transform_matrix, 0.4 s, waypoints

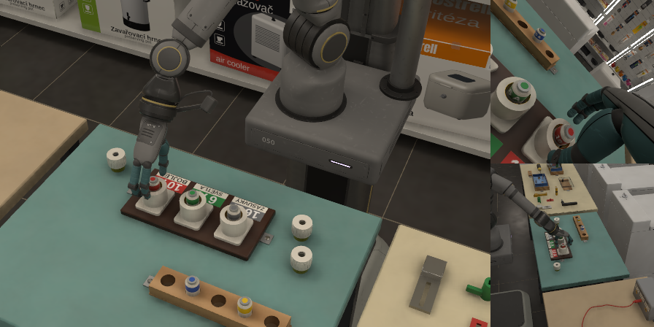R 454 -141 915, 0 0 -100, 100 0 0, 48, tips 12 9 105, 18 70 105, 4 69 105. Base. Camera 1153 365 1775, -65 -31 -69, -43 90 0
matrix: 0.001 1.000 0.001 0.454 1.000 -0.001 0.000 -0.141 0.000 0.001 -1.000 0.915; gripper: 0.048; thumb: 0.012 0.009 0.105; index: 0.018 0.070 0.105; middle: 0.004 0.069 0.105
base: 0.000 0.000 0.000

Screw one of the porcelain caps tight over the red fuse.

matrix: -0.201 0.980 0.002 0.447 0.980 0.201 -0.001 -0.155 -0.002 0.001 -1.000 0.954; index: 0.018 0.069 0.105; middle: 0.004 0.070 0.105
